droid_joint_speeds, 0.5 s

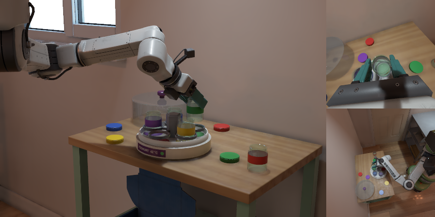R joints -43 76 83 113 -40 -73 123, 896 -127 144, 73 -17 -67, -22 -98 1, 51. Torso joints 378. Camera -212 -854 469, 77 59 -25, 61 -79 0

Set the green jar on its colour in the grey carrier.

[-0.01, -0.04, 0.04, -0.01, 0.05, 0.03, 0.00, 0.58, 0.000]
